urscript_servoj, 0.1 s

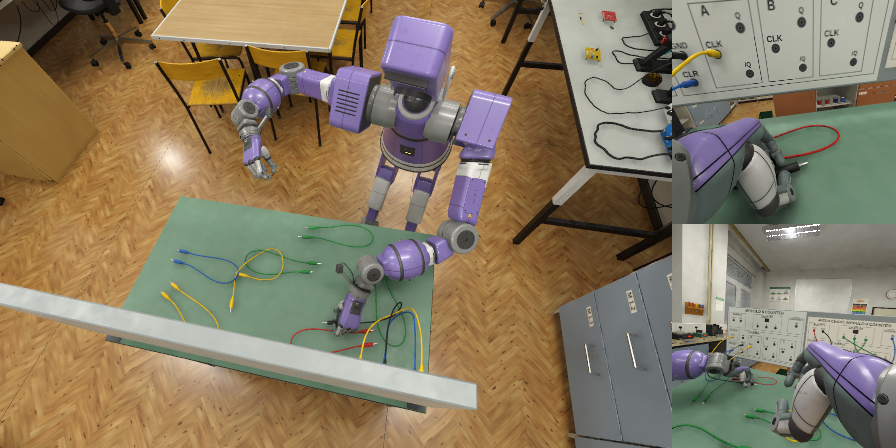R joints -34 62 70 119 -49 51 160, 373 -345 231, 22 62 -75, 88 20 42, 10, tips 18 29 106, 18 65 108, 7 43 74, -10 40 66. L joints 75 14 -60 76 8 -57 90, 668 -14 -1, 30 -40 -87, -92 -38 -14, 1, tips 18 -34 106, 19 -56 108, 6 -43 74, -10 -41 66. Torso joints 433. Base. Camera 844 119 1018, -43 -23 -87, -41 91 -4
servoj([-0.5958, 1.0784, 1.2219, 2.0755, -0.8539, 0.8845, 2.7901]) # right
rq_move(229) # right
set_thumb([0.018, 0.029, 0.106]) # right
set_index([0.018, 0.065, 0.108]) # right
set_middle([0.007, 0.043, 0.074]) # right
set_ring([-0.010, 0.040, 0.066]) # right
servoj([1.3010, 0.2412, -1.0481, 1.3209, 0.1355, -1.0029, 1.5728]) # left
rq_move(253) # left
set_thumb([0.018, -0.034, 0.106]) # left
set_index([0.019, -0.056, 0.108]) # left
set_middle([0.006, -0.043, 0.074]) # left
set_ring([-0.010, -0.041, 0.066]) # left
set_torso([0.433])
set_base([0.000, 0.000, 0.0000])

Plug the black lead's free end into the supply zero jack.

servoj([-0.5959, 1.0779, 1.2230, 2.0763, -0.8541, 0.8849, 2.7909]) # right
set_thumb([0.018, 0.029, 0.107]) # right
set_index([0.018, 0.064, 0.107]) # right
servoj([1.3025, 0.2450, -1.0451, 1.3356, 0.1407, -1.0169, 1.5689]) # left
rq_move(254) # left
set_thumb([0.019, -0.046, 0.099]) # left
set_index([0.021, -0.044, 0.100]) # left
set_middle([0.006, -0.043, 0.071]) # left
set_ring([-0.010, -0.041, 0.064]) # left
